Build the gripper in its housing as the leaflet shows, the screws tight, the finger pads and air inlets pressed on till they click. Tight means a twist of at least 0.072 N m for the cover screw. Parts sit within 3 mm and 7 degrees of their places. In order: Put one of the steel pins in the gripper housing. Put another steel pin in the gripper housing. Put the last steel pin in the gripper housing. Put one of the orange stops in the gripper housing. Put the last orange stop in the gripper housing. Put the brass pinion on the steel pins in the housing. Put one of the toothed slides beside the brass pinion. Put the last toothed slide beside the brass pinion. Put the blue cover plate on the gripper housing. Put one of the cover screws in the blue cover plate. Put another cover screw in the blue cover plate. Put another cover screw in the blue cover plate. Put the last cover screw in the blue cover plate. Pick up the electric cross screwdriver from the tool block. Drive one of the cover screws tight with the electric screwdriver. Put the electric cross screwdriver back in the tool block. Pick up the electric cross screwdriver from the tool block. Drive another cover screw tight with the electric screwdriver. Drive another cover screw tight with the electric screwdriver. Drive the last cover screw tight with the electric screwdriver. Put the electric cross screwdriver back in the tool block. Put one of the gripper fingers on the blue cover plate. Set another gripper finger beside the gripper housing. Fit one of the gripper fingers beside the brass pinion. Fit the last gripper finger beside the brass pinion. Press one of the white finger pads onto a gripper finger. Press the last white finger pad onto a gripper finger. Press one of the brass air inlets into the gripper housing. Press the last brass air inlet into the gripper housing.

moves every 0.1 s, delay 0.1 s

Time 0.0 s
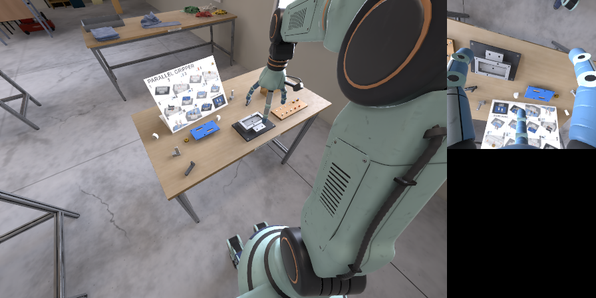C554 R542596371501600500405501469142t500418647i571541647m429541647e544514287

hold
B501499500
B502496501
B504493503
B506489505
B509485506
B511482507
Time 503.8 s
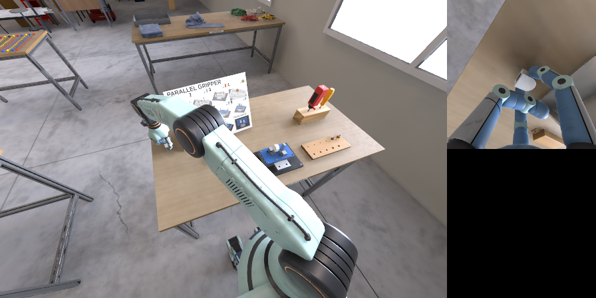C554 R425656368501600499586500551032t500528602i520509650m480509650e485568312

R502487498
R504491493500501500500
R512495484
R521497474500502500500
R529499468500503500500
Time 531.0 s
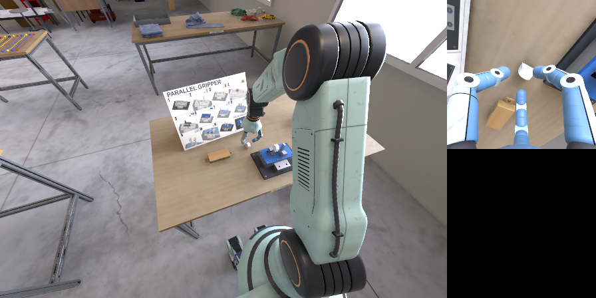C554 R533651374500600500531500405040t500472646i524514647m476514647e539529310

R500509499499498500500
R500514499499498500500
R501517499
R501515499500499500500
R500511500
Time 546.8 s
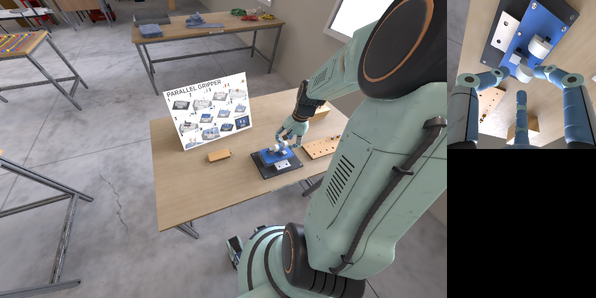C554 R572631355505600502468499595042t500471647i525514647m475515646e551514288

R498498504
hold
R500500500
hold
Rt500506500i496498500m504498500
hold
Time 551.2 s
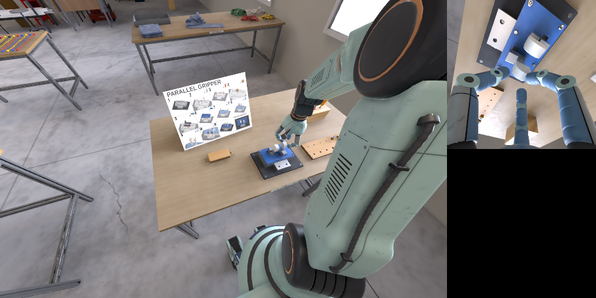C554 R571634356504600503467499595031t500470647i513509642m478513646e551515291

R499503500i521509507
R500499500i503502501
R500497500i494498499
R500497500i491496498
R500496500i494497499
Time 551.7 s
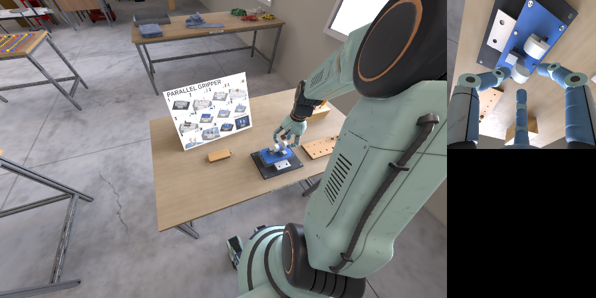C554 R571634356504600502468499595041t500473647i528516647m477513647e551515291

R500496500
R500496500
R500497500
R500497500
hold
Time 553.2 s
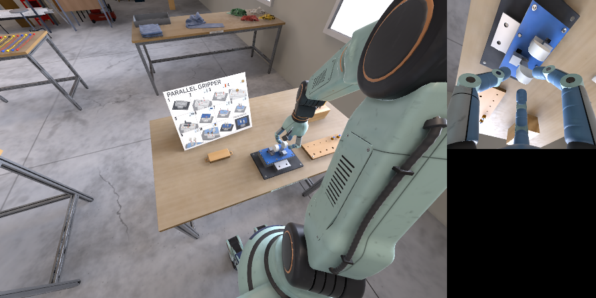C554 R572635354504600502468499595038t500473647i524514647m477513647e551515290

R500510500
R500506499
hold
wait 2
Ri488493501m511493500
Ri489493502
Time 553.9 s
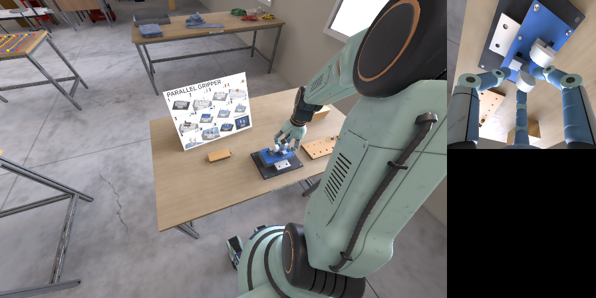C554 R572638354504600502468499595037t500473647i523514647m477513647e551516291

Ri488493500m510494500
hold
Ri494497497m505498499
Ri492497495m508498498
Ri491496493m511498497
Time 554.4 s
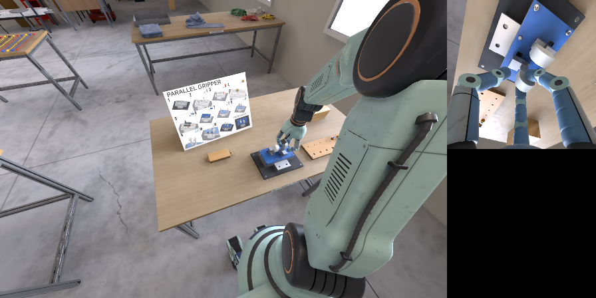C554 R572638354505600502468499595023t500473647i514507648m485507648e551516291

Ri490497493m513498495
Ri488498492m514499494
Ri486499493m515500493
R500500500
hold
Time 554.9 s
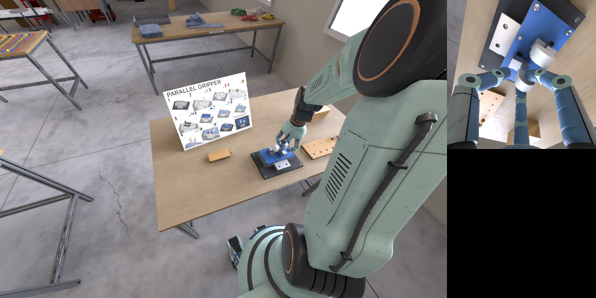C554 R572638354505600502467499595021t500473647i515506646m488506647e551516291

hold
R500498500
R500496500
hold
R500499500
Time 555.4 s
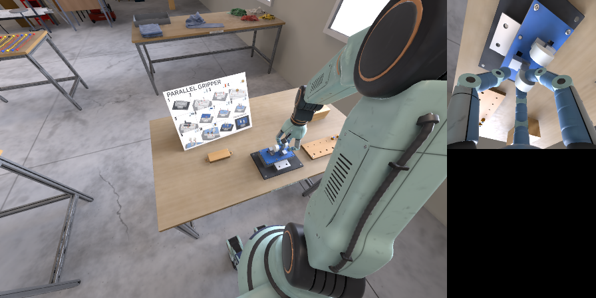C554 R572637354505600502468499595022t500473647i515506646m488507647e551515291

hold
hold
R500502500
R501504500
hold
hold
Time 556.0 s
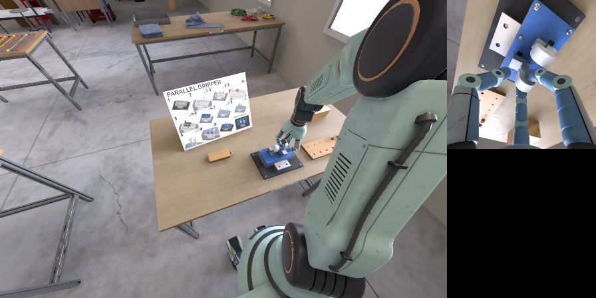C554 R572638354505600502468499595022t500473647i515506646m488507647e551516291

R500500500
hold
Ri497500501m500501500
Ri499500500m501500500
R500499500t500499500i501500500m499500500
R500494500t500496500i502501499m498501500
R500487500t500494500i504502499m497502499
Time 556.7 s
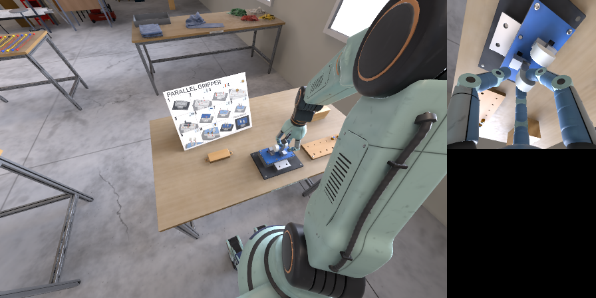C554 R572638354505600502468499595024t500473647i516507647m486507647e551516291

R500479500t500499500
R500476500t500503500i506504500m495504500
R502480501i504504500m492505500
R507487502500498500500i503504500
R518496507500496501500
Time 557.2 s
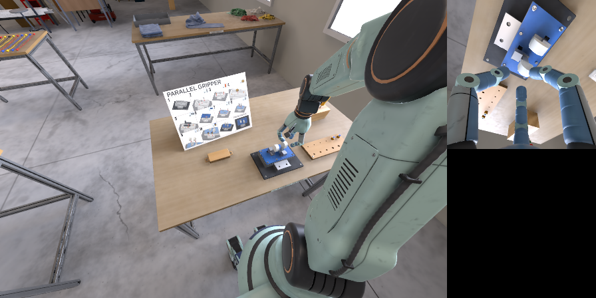C554 R573627354505600503467499594034t500472647i522511646m480511647e550513285

R529502511499493501500
R539505514499491500500
R546506516500490500500
R548506517500489500500
R548507517500489500500
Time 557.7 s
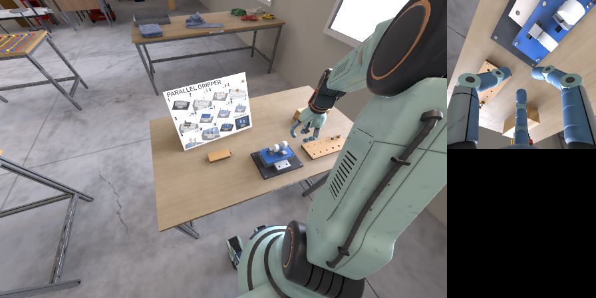C554 R590628360503600502455499589037t500473647i523513646m477513647e558517293

R548507517500489500500
R548507517500488500500
R548507517500488500500
R547508517500489500500
R547509517500489500500
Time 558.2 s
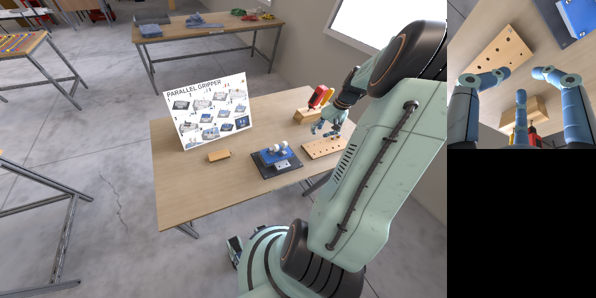C554 R619632370500600501434499575037t500473647i523513646m476513647e576531307

R547509517500489499500
R547510516500489499500
R546511516500490500500
R539513514500491500500
R531515511500493499500
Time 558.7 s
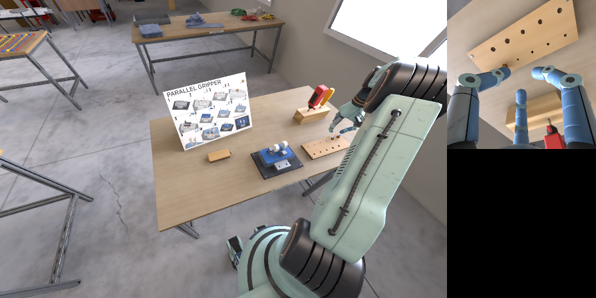C554 R643637378499600500421500562038t500473647i523513646m476513647e590547314

R517520506500496499500
R506524502
R501522501
R499517501
R500509501
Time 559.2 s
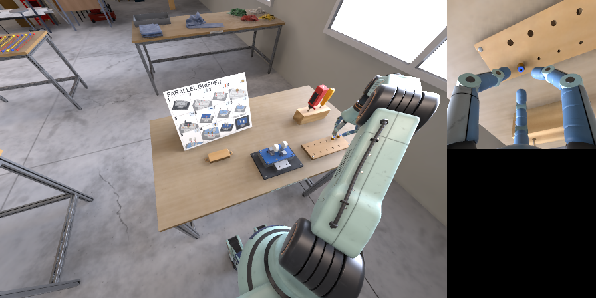C554 R652648381500600499417500556038t500473647i523513646m476513647e597560319

R500503500
hold
hold
R500504499t500505500i496498500m504498500
R501508499
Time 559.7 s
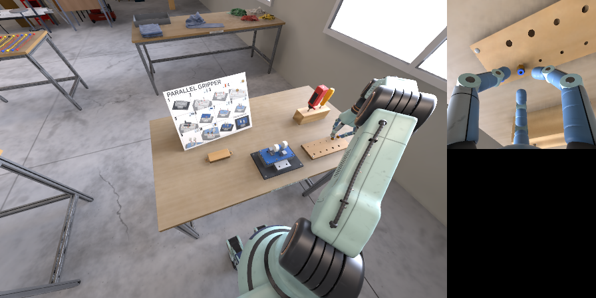C554 R652651381500600500417500556036t500474647i522513646m477513647e598560319

R501512499m504498500
R500514500501501500500t500509497i490494496m511494496
R500512500t500501500i499500500m501499500
R500509500i501501501
hold
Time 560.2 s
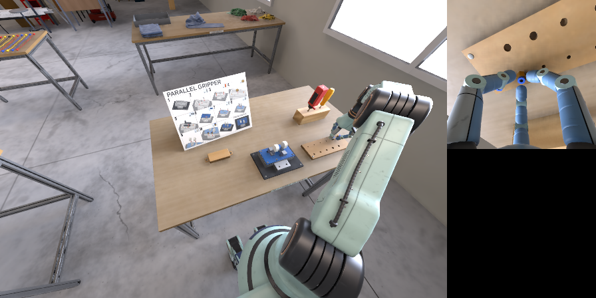C554 R652657380500600500418500557023t500480646i517510645m483509646e598563320

hold
hold
Rt500505500i496498500m504498500
hold
Rt500505500m504498500
Rt500505500i496497500m504498500
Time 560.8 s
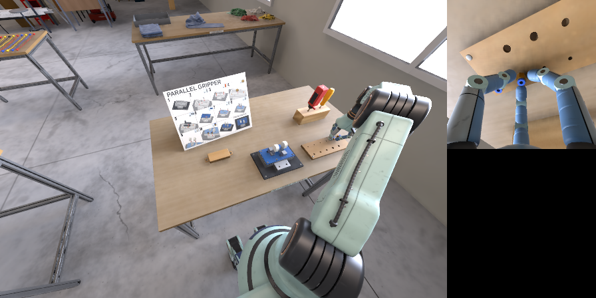C554 R652657380500600500418500557020t500483647i516509647m484509647e598563320

Rt500505500i496497500m504498500
Ri496497500m504498500
Rt500503499i496498499m504498499
Rt500507496i491495495m509495495
Rt500511494i486492491m514492491
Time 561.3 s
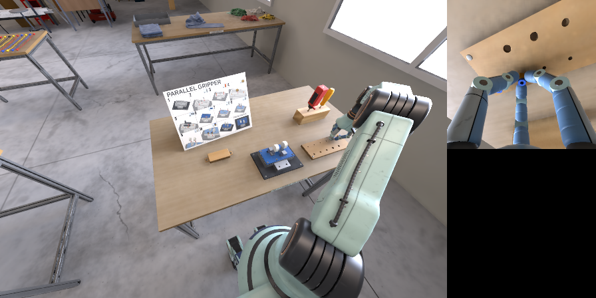C554 R652657380500600500418500557010t500488646i512507647m488507647e598563320

hold
R500498500t500511494i486492491m514491491
R500493500
R500486500
R500480500
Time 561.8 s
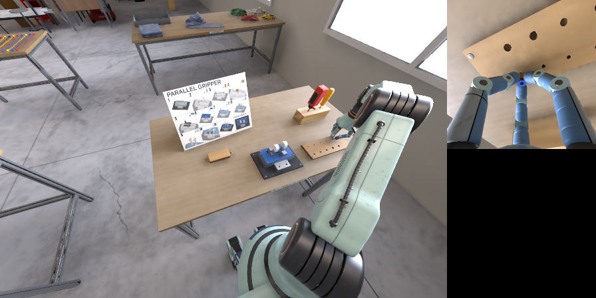C554 R652655380500600500418500557008t500489646i511506646m489506646e598562319

R499476499
R496473497499501500500
R485473492499505500500
R468478484500511500500
R454483476500517500500
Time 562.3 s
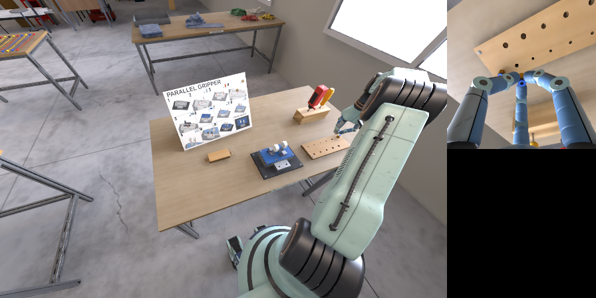C554 R647642378500600500421500562008t500489646i511506646m489506646e594553316

R446487471499520501500
R443491469499521501500
R441494468499521501500
R440496468499522501500
R440497468499522501500
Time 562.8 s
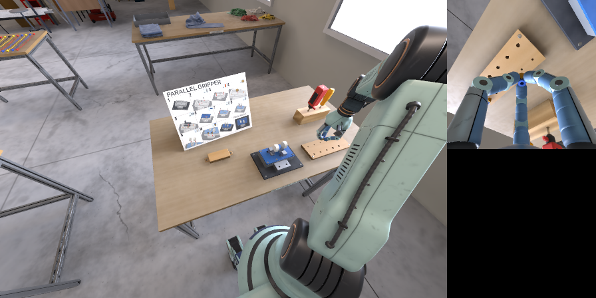C554 R616636362500600500450500587008t500489646i511506646m489506646e575528304

R441498468499522501500
R441500469499522501500
R440501469499521501500
R441503469499521501500
R447505471499519501500
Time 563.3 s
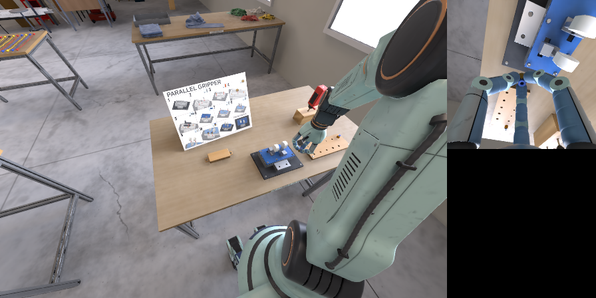C554 R583636345501600500489500599008t500489646i511506646m489506646e557515289

R458506477499516501500
R472512485499511501500
R486520493500505501500
R495523499
R499521500
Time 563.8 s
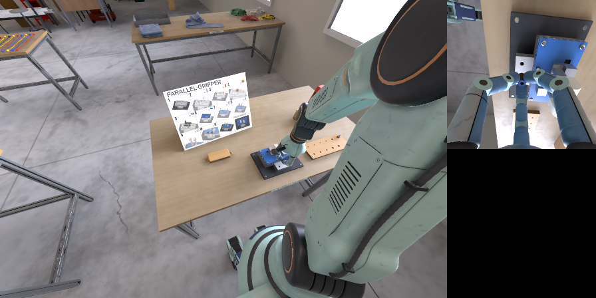C554 R567643336501600500510500599008t500489646i511506646m489506646e550512283

R500514500
R500506500
hold
hold
R500504500500501500500m513490491
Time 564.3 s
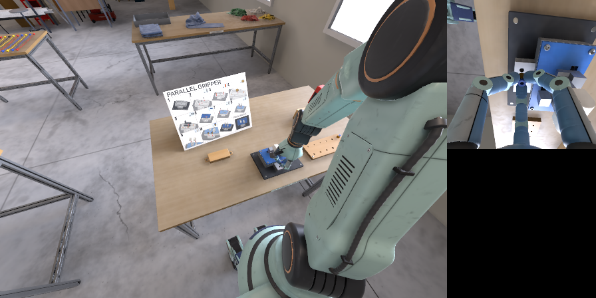C554 R567648336500600500510500599008t500489646i511506646m489506646e551514289

R499507500
R499508500
R500508500
R500507500
R500505500
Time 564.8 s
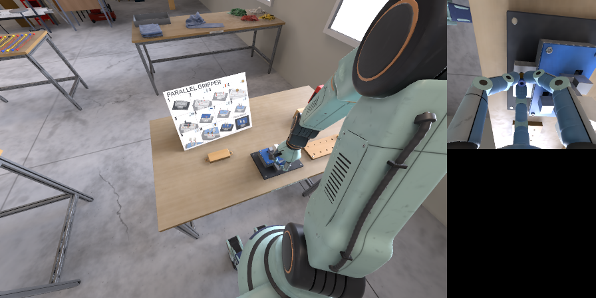C554 R567652336500600500511500599008t500488646i511506646m489506646e551516292

R500503500
hold
hold
R500503500t500514492i482491489m517489489
R500506500t500522486i473485479m527483479
R500507500t500526483i469483474m530481474
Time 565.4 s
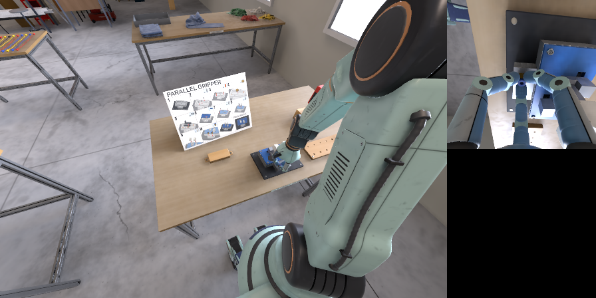C554 R567653336500600500511500599008t500489646i511506645m489506645e552517293

R500510500m530481473
R500513500t500525483i469483474m531483473
R500514501m531483474
hold
hold
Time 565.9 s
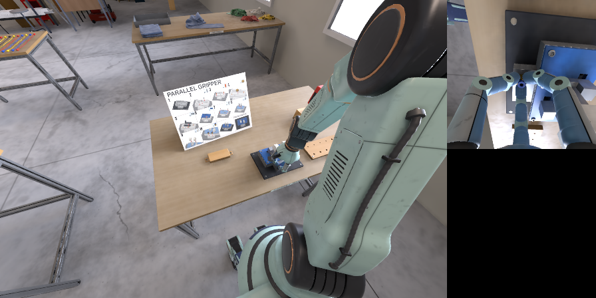C554 R567655337500600501511500599007t500489645i510505644m490505644e552517295

R500509500
R500505500
R500501500
R500498500
R500498500
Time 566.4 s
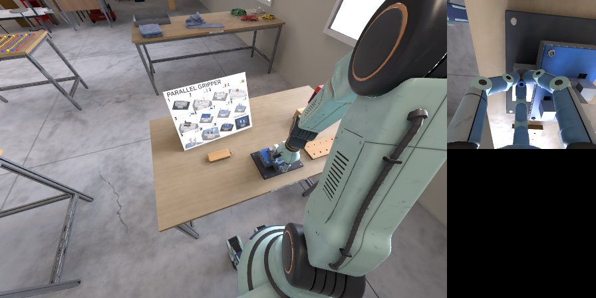C554 R566654336500600500511500599007t500489645i510505644m490505644e552517294

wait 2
Rt500514493i483490489m517490489
Rt500501500i499500500m501500500
Rt500498500i502501500m498501500
R500499500t500496499i503502500m497502500
Rt500493499i505503500m495503500
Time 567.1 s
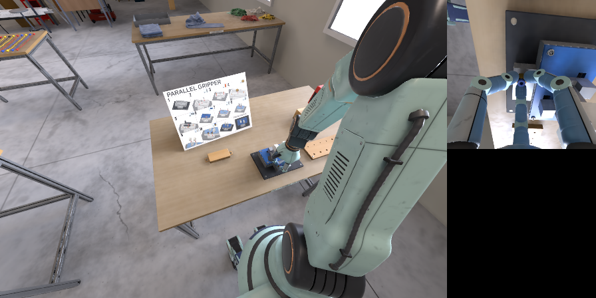C554 R566654336500600500511500599012t500486646i512506645m487506645e552517293

Rt500492500i506504501m494504501
Rt500495501
Ri505504502
R500497500i506505502
R500490501
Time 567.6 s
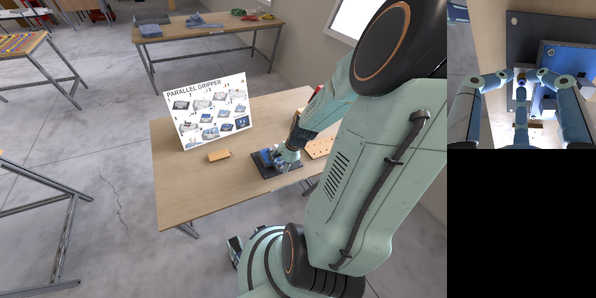C554 R566653336500600500511500599024t500479646i516508645m481510646e552517293

R500481501i505505502
R500473500i502502501
R503474500500499500500t500499500i499499500
R509482500500498500500
R522491501499494500500
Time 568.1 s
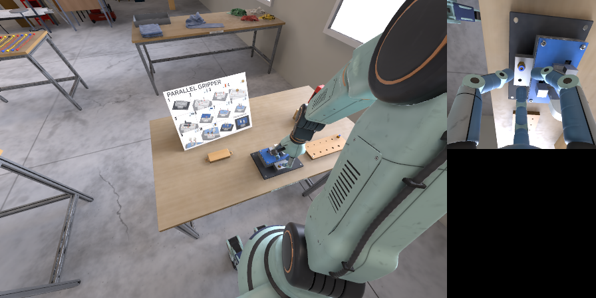C554 R568642336500600500510500600029t500478646i521512647m481510646e550512284

R538496503499489500500
R551498507500485500500
R560499510500483500500
R565499515500481499500
R565499519500480499500
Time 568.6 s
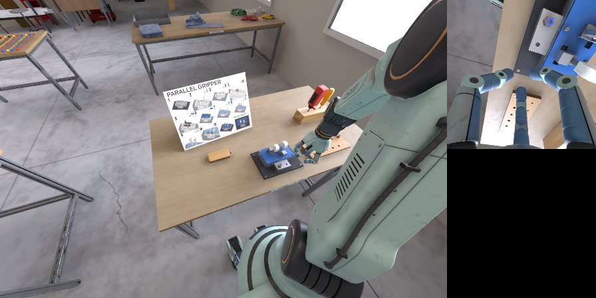C554 R597639340499600500481500598028t500478646i520511647m481510646e561516290

R563500523500480499500
R562501526500480499500
R559501531500480499500
R557501535501481499500
R555501539501481499500
